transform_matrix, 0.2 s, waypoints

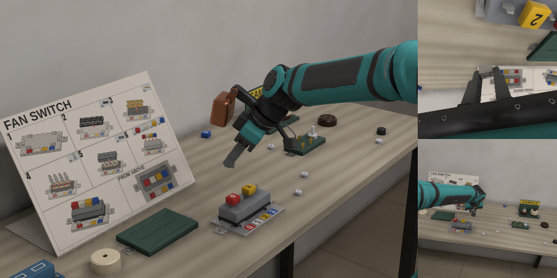R 554 -180 97, 55 14 -82, -25 97 0, 21. Camera -122 951 715, 50 -77 -39, -84 -54 -3
matrix: -0.796 -0.251 0.550 0.554 -0.209 0.968 0.139 -0.180 -0.567 -0.004 -0.823 0.097; gripper: 0.021

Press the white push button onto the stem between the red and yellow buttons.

matrix: -0.719 -0.478 0.504 0.538 -0.392 0.878 0.274 -0.167 -0.574 -0.001 -0.819 0.097; gripper: 0.000
